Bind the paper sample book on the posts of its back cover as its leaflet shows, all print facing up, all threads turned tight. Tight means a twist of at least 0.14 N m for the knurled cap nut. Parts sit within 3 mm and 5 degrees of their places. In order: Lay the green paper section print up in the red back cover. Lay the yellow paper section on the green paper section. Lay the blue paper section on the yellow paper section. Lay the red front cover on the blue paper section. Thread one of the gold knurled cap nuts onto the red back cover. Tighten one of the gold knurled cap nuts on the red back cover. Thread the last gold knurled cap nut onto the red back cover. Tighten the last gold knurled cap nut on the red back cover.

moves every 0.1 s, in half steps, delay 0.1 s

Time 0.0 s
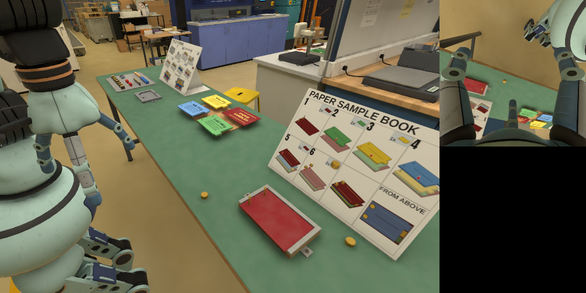C535 R440562325500600499452501588142t500418647i571541647m429541647e374462367

hold
B504500500
B516500500
B531500500
B545500500
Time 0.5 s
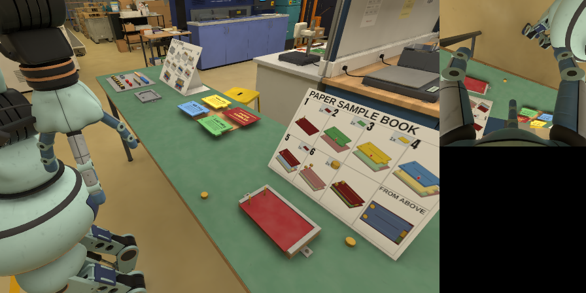C535 R441562326500600499452501588142t500418647i571541647m429541647e376462368

B554500499
B557500499
B556500499
B550500500
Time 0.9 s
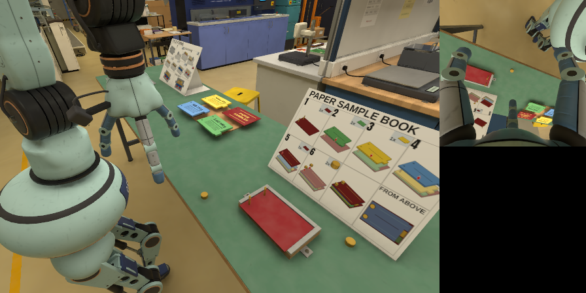C535 R462562337500600499452501588142t500418647i571541647m429541647e395462379

B540500500
B526500500
B510500500
hold
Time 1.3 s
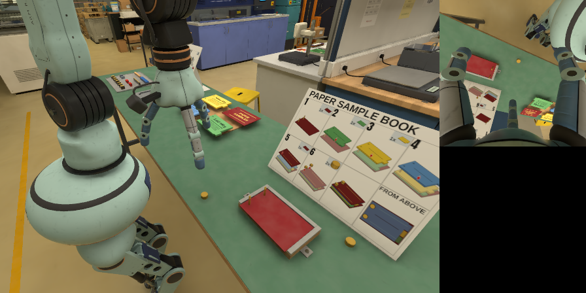C535 R479562346499600499452501588142t500418647i571541647m429541647e411462387

hold
hold
hold
hold
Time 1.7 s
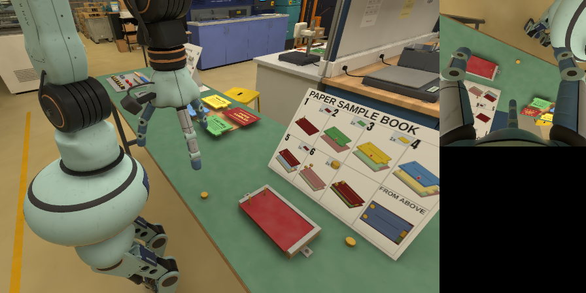C535 R477562345500600499452501588142t500418647i571541647m429541647e411462387

hold
hold
R505506516500512500500t500505500i496498500m504498500
R512512536500526500500
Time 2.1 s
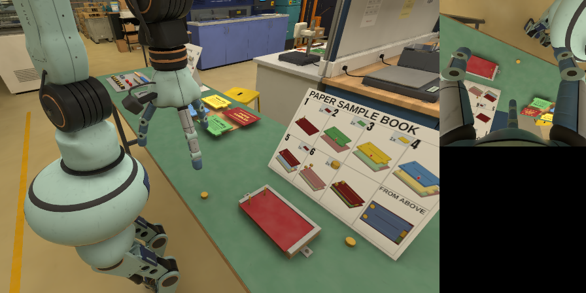C535 R477562346500600499453501588142t500418647i571541647m429541647e411462387

R519522561500542500500i496498500m504498500
R525530580500556500500t500502501i496498501m504498501
R527534592502564501500t500509502i488493503m512493503
R527536597502568501500t500501501i497498501m503498501
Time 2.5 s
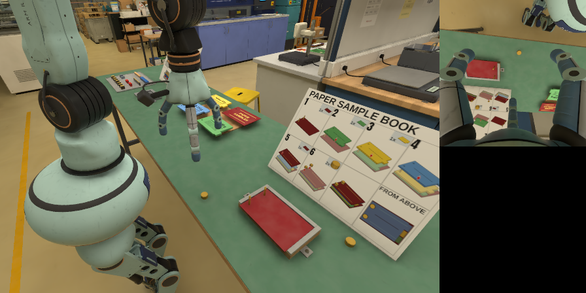C535 R482568360499600498486501599135t500424647i565538647m435538647e411462386

R526536599502568501500t500506501i492495502m508495502
R523538599503566499500t500496499i506504498m494504498
R519538597501566498500t500497498
R517536598502566501500
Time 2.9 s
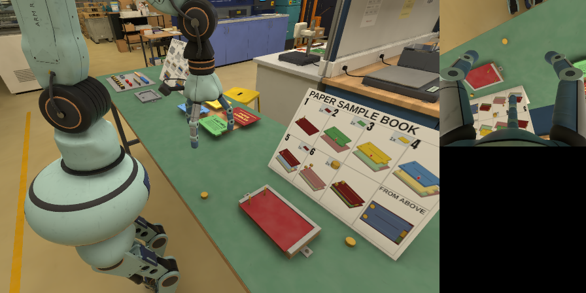C535 R487576381499600499535502594126t500427648i561535649m439535649e417462385

R513536601502568501500
R512536598503568499500
R510538602503570499500
R507538602503568499500
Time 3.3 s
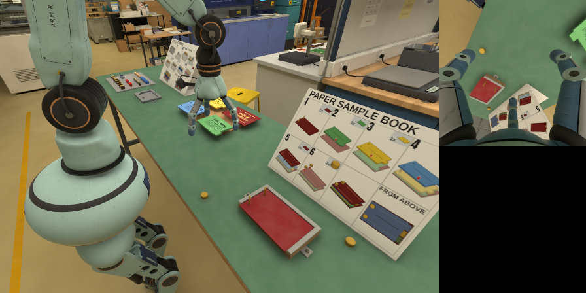C535 R491583402499600499577501564135t500424646i565538647m435538647e426464387

R504536600503566499500
R502536599502568501500
R500538600502570501500
R497538601501570498500
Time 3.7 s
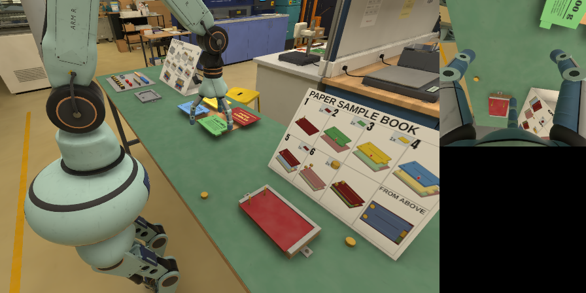C535 R492591424499600499598501518135t500424646i565538647m435538647e436468395

R493536599501568498500
R491538600502568501500
R491538600503570499500
R489540599503572499500
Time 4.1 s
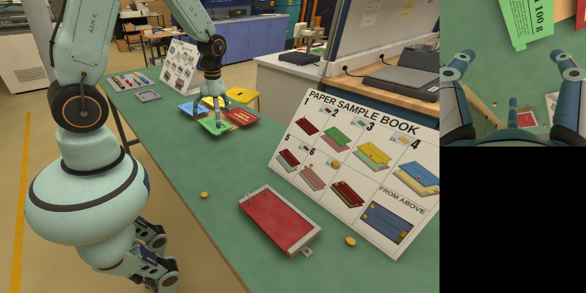C535 R490599446499600500595501468135t500424646i565538647m435538647e444473407

R484540599502576501500
R482542595500576500500
R485544581501558498500
R488544564503536499500
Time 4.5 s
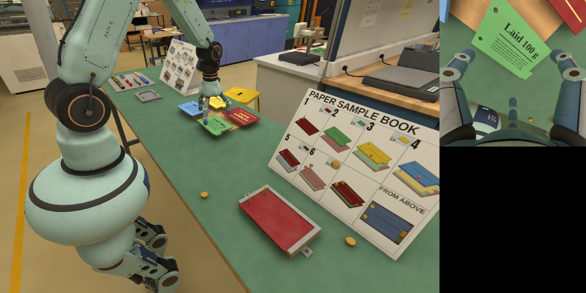C535 R487608466500600500564500423135t500424646i565538647m435538647e448481420

R494536540503516499500
R497526521
R498514508
hold
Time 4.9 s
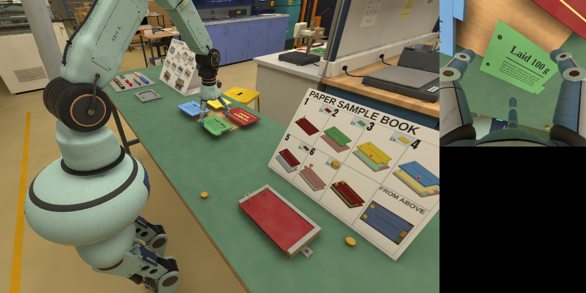C535 R486615474500600500556500417135t500424646i565538647m435538647e450487428

hold
hold
R508508502
R513516505500502500500
R513526505
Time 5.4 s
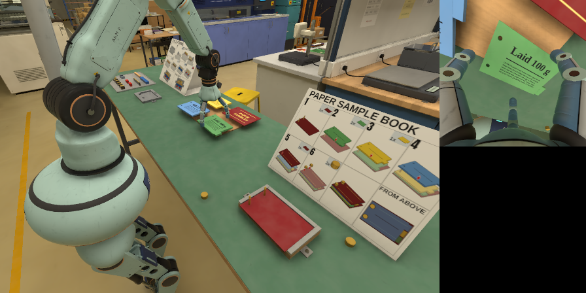C535 R486616474500600501556501417135t500424646i565538647m435538647e451488429

R507532504
R504526502
R500516500
R500506500
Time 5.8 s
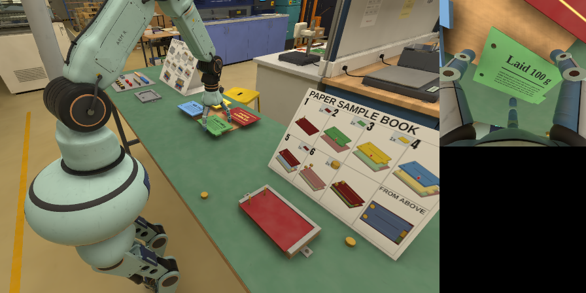C535 R488622475500600501555501416135t500424646i565538647m435538647e454492432

R500502500
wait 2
Rt500507500i497498499m503498499
hold
Ri497497500m503497500
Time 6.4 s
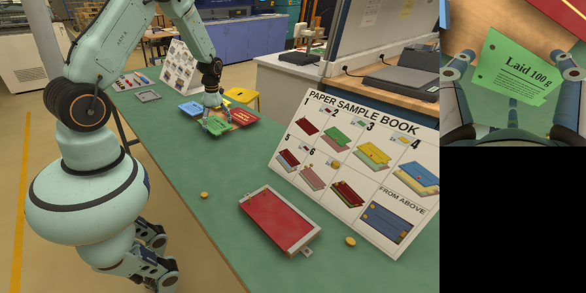C535 R488622475500600501555501416133t500426647i564538647m436538647e454492432

Ri496497500m504497500
Rt500496500i495497500m505497500
hold
Ri495497500m499500500
Rt500504501i496498501m504498501
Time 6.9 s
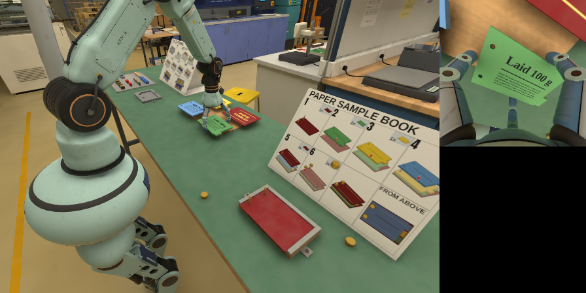C535 R488622475500600501555501416123t500427646i559534646m441534646e454492432

Rt500509502i491495502m510495502
Rt500512502i487493502m515492502
Rt500509501
hold
R500498500i488495501
R500488500
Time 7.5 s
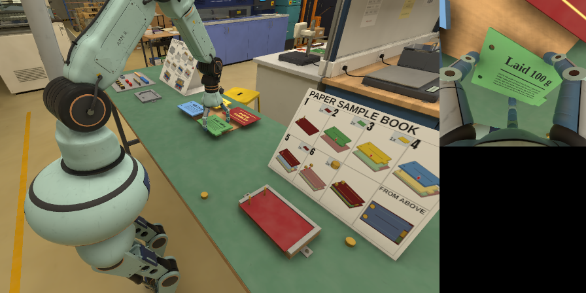C535 R488622475500600501555501416118t500432647i557531647m441533647e454492432

R500478500
R500470500
R500470500
R500480500
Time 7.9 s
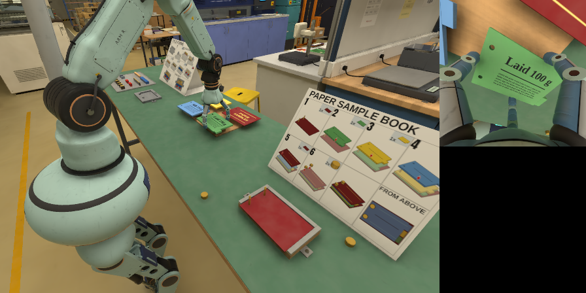C535 R488618475500600501555501416117t500432647i557532647m441533647e453490430

hold
hold
Ri487495501m514494501
R501498498
R504492484
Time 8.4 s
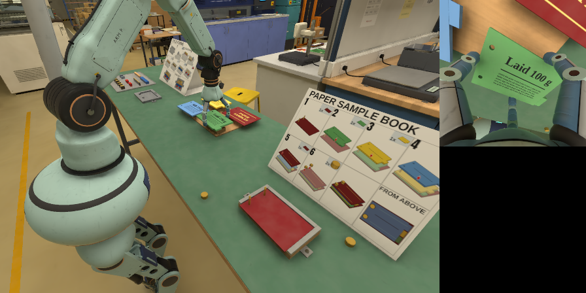C535 R488616475500600501555501416117t500432647i557532647m441533647e452489429

R512484466
R522472439
R532464417
R536466406
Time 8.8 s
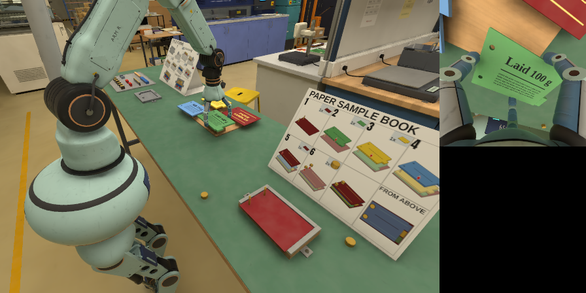C535 R490614470500600501555501416117t500432647i557532647m441533647e452485424

R538472402499498502500
R539482400
R538492398
R538498398498500499500
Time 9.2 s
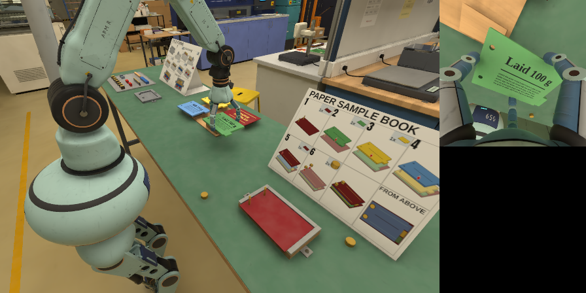C535 R499607447500600502556502417117t500432647i557532647m442533647e452479412

R540498399m515495501
R541498397
R538500398
R539500396498498499500
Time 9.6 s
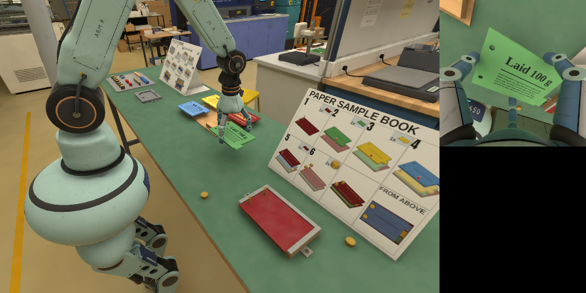C535 R507606424500600502556502417117t500432647i557532647m442533647e455478402

R539500396
R540500399
R540500399
R539500400
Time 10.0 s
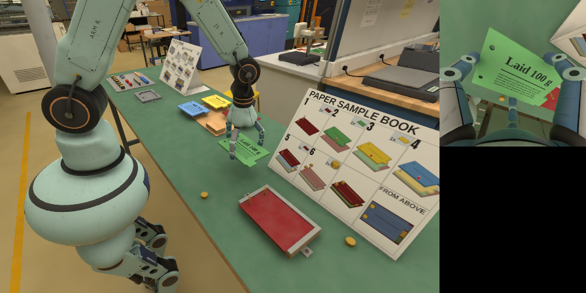C535 R515606402500600502557501418117t500432647i557532647m442534647e459478393

R540500399
R539502396i486496501
R538502398
R538502398498498499500
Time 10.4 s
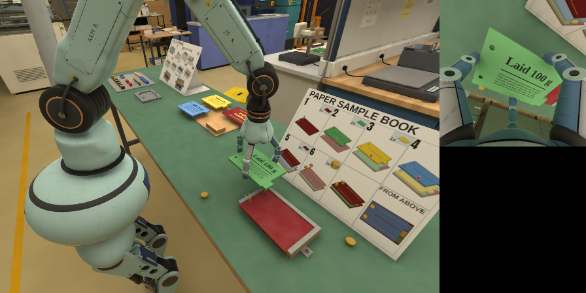C535 R523606379500600501556501417117t500432647i557532647m442534647e464481383

R539504400
R534512414
R527518430
R518520455
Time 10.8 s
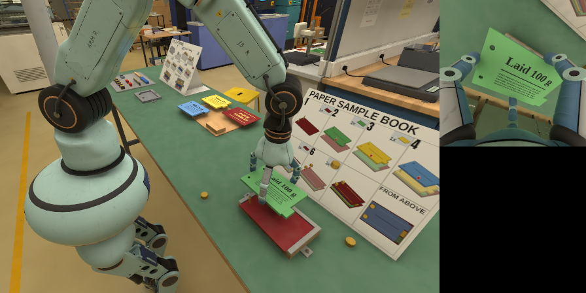C535 R531608358500600501557501418117t500433647i557532647m442534647e470486373

R509518475
R503512490
hold
hold
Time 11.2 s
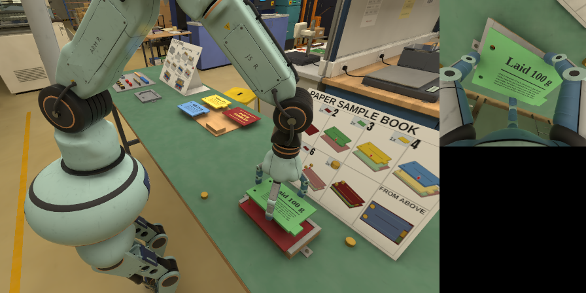C535 R534611351500600501557501418117t500433647i557532647m442534647e474490370

hold
R492504498
R484510496
R486516497
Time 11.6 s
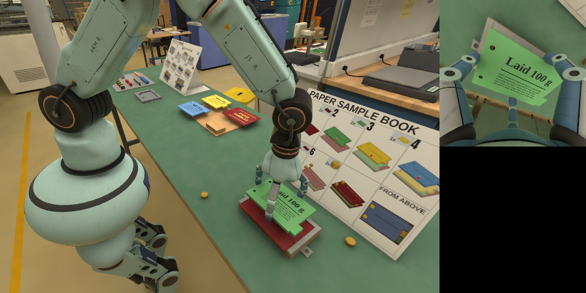C535 R533612351500600501557501418117t500433647i557532647m442534647e473489370

R489516499501500498500
R494514499
R498510499
hold
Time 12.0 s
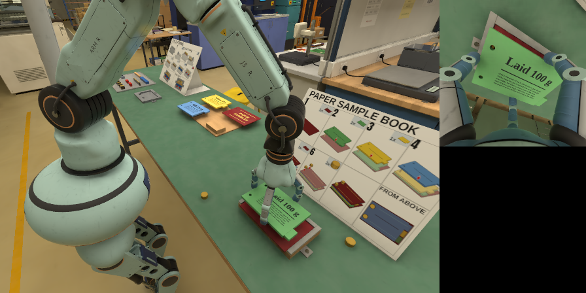C535 R531615351501600501557501418117t500433647i557532647m442534647e474490369

hold
hold
R500502500
R500504500
R500506500
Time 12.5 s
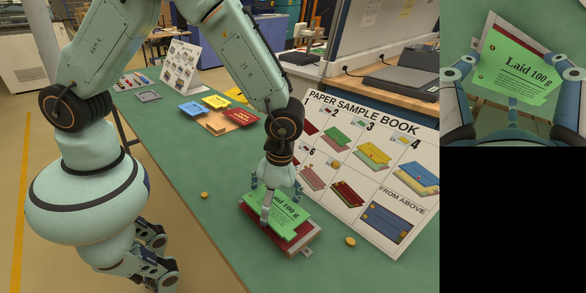C535 R531616351501600501557501418117t500433647i557532647m442534647e474490369

R500506500
Rt500506501i486497501
hold
hold
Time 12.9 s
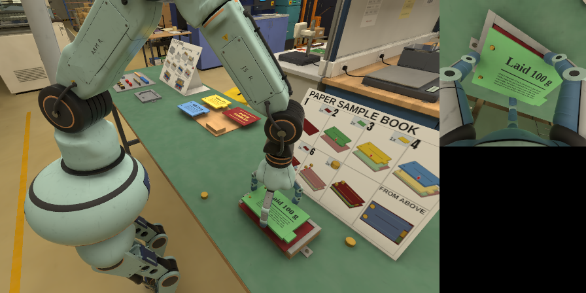C535 R531617351500600501557501418117t500433647i557533647m442534647e475491369

R500508500
R499518502
R499520502
R499518502
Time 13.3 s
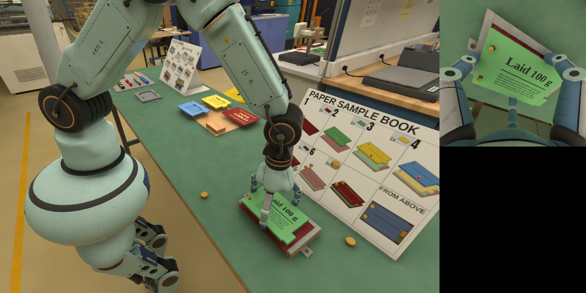C535 R531619351501600501557501418118t500433648i556533647m441534647e476492368

R500510500
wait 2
Rt500504500i490497501m512496501
Rt500501500i497499500m504499500
Rt500499500i501501500m499501500
Rt500497500i503502500m497501500
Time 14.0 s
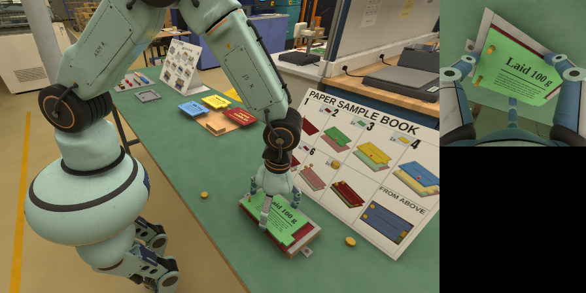C535 R531622351501600501557501418118t500433647i557533647m441534647e477493368

Rt500495500i504502500m496502500
Rt500493500i507504500m494504500
Rm496503500
Rt500497499
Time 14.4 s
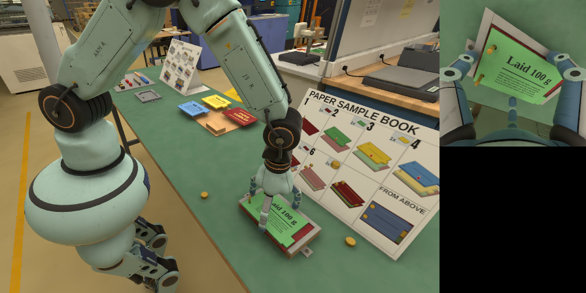C535 R530622351501600501557501418129t500427647i562536647m436537646e477493368

hold
hold
hold
hold
R500484500
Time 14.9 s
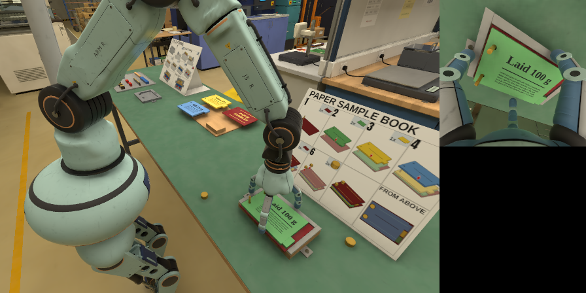C535 R530622351501600501557501418136t500424646i566538647m434538646e477493368

R497464505
R490446526
R482438554
R474448580
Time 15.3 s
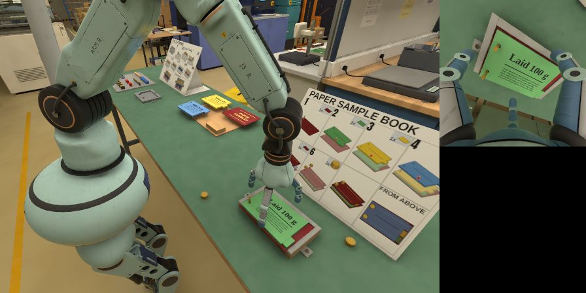C535 R530617352501600501557501418136t500424646i565538647m434538646e473489370

R468470595501500503500
R467486601
R467492601
R465494604
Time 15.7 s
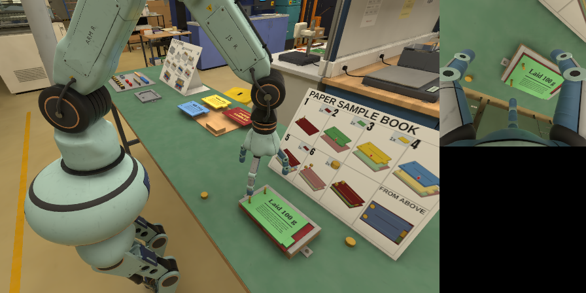C535 R524607372500600501557501418136t500424646i565538647m434538646e465481380

R467498605
R470500604
R471500603
R471500603502498501500
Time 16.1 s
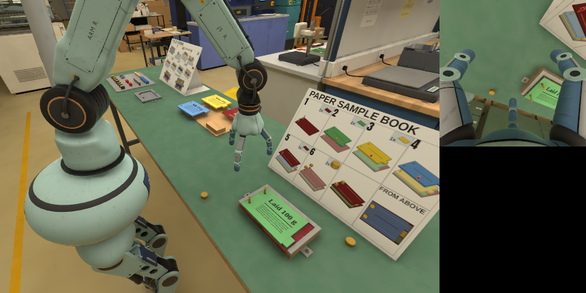C535 R517606395500600501557500418136t500424646i565538647m434538646e460478390

R470500604
R470500604
R471500603
R472500605
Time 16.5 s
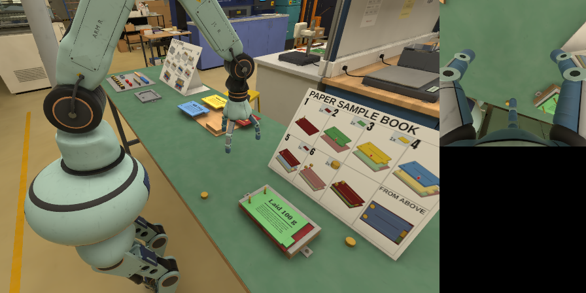C535 R510606418500600501558500418136t500424646i566538647m434538646e457478399

R474500605
R475500607
R473500606500498500500
R474500605
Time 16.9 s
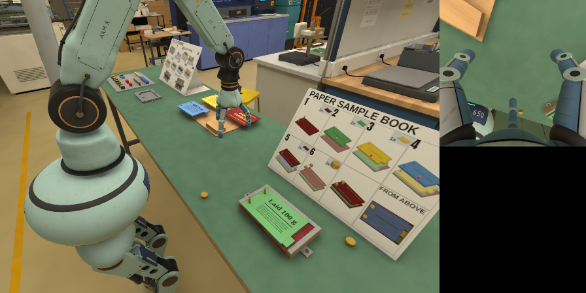C535 R505606441500600501558501418136t500424646i566538647m434538646e455480409

R476500606
R478502607
R477502608
R479500605
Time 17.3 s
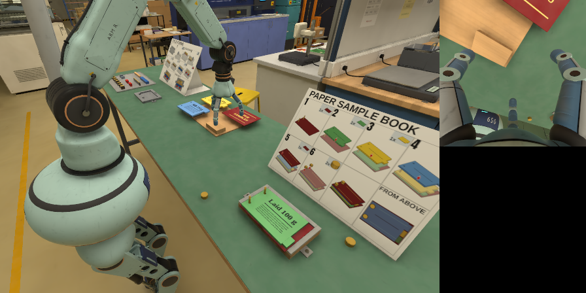C535 R500606464500600500558500419136t500424646i565538647m434538646e454484421

R478500607502498501500
R479500605
R480500607
R480500606
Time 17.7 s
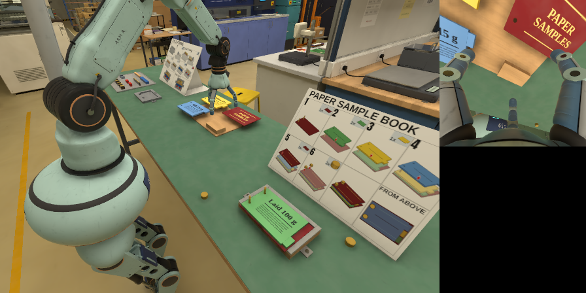C535 R496606484500600500559500419136t500424646i565538647m434538646e453492432

R480502606
R482502607
R483504605
R482508607502498501500
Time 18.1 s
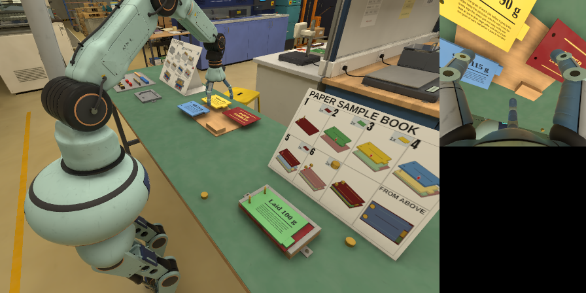C535 R491606510500600500559500419136t500424646i565538647m434538646e451503445

R484512603
R486522591
R490530572
R493528546
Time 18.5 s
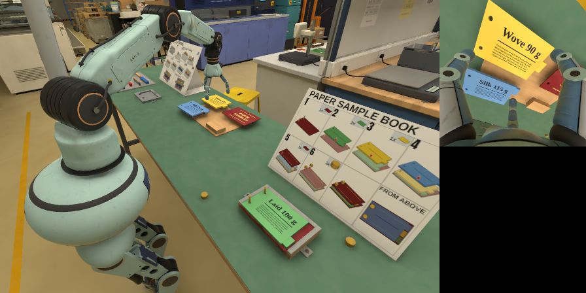C535 R488609532500600500559500420136t500424646i565538647m434538646e450523458

R498524524
R501512507
hold
hold
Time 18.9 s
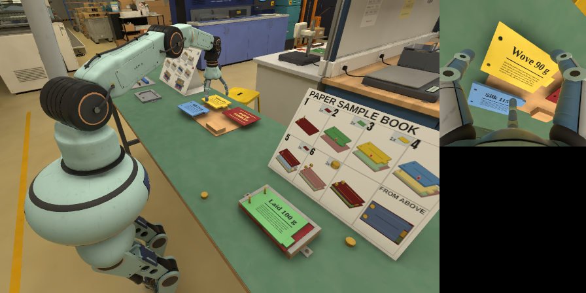C535 R487614539500600500559501420136t500424646i565538647m434538646e449535462

hold
R505510503
R511522506
R511534506
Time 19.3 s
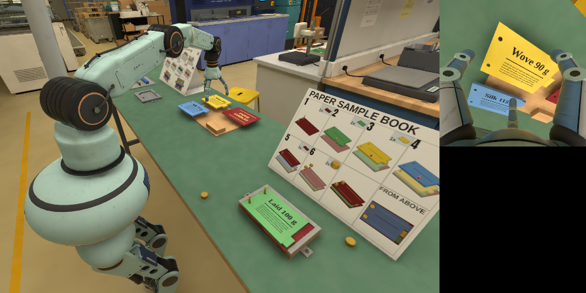C535 R488615539500600501559501420136t500424646i565538647m434538646e450535462

R507536504
R504530502
R502518501
R501510498
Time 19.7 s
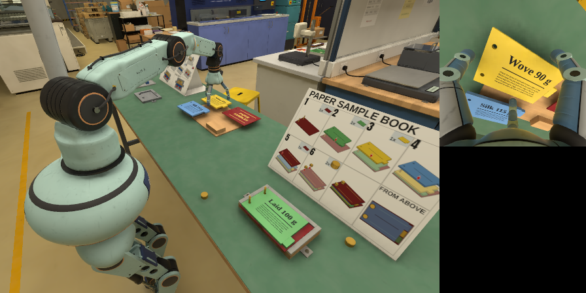C535 R489622540500600501559501420136t500424646i565538647m434538646e451543463

hold
R500500500
hold
Rt500507500i496497500m505497500
hold
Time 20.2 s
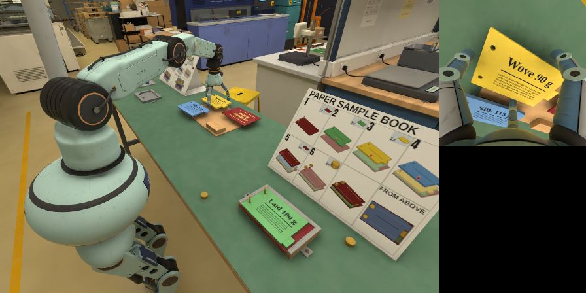C535 R489623540500600501559501420136t500424646i565538647m434538646e451543463

Rt500506500m505497500
R500500500500502500500i496498500m504497500
Ri496498500m505497500
Rt500501500i496498500m501500500
